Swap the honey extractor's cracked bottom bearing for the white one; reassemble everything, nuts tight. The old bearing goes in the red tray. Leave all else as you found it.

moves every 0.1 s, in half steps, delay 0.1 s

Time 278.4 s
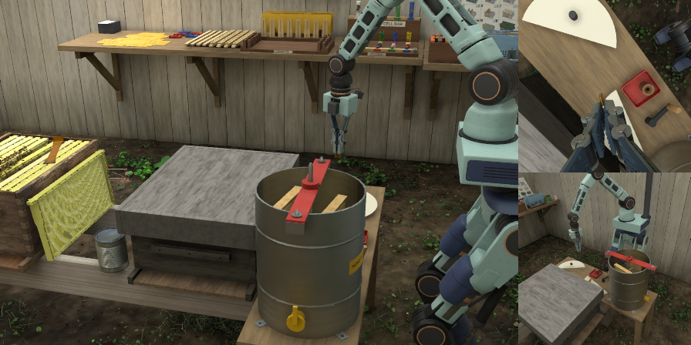C524 R555674704500600501585500447003e602537669

R475432417497436501500
R476432416497436501500
R477432418498436499500
R475432417498434499500
R475434417498436499500
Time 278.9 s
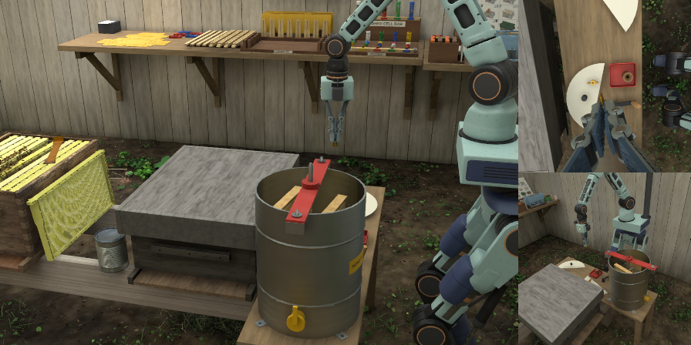C524 R548654679500600500599500512003e610526657

R476434416497436501500
R477434414497436501500
R477438414500436500500
R474450410500438500500
R471462407497438501500
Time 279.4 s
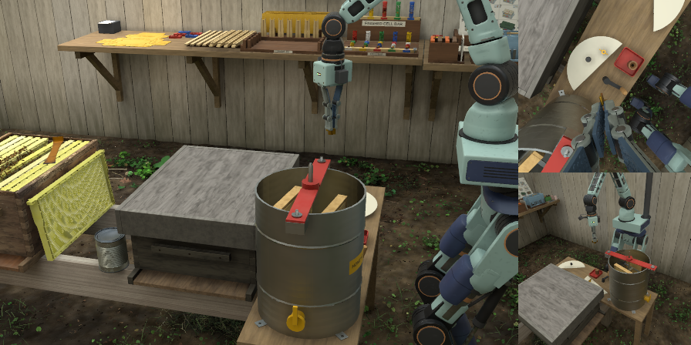C524 R542637655500600501575499566003e616521647

R472472402497438501500
R472478398498436499500
R471478395500436500500
R470480397499436502500
R472480398497436501500
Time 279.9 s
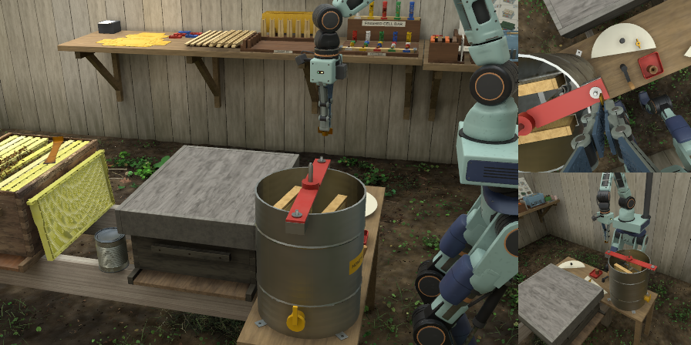C524 R535631630500600501529499596003e611522643

R471482395497436501500
R471486395497436501500
R471488395499438502500e451522482
R471492395499440502500
R469496394499442502500e436538485
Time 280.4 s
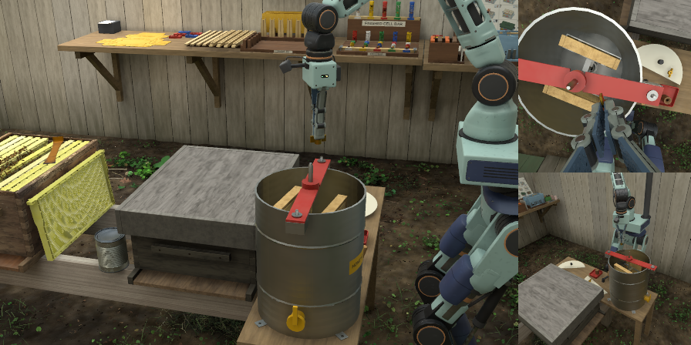C524 R527626601500600500470500595003e598528639

R469502394497448501500e423552492
R469510394497456501500e416564493
R471518395497466501500e419570479
R472522398499474502500e425572462
R472528400499480502500e437568447
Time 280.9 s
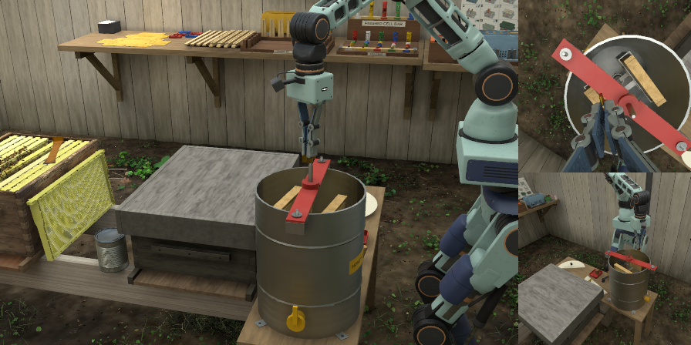C524 R519629572501600500433500575003e577545633

R475532408499486502500e451560439
R480526429
R488518453499498502500
R494508477
hold
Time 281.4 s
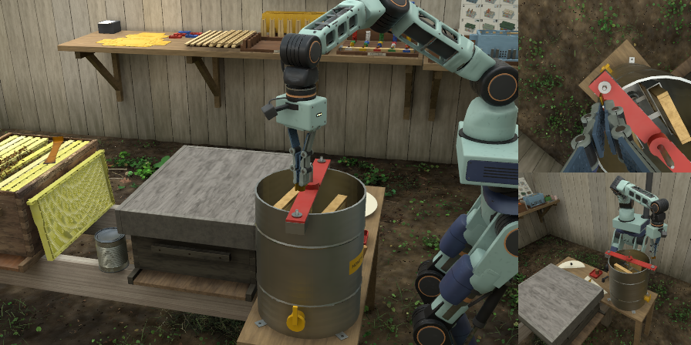C524 R514635553500600500427500568003e569556621

hold
hold
R491516500
R484532501e483528498
R487540500
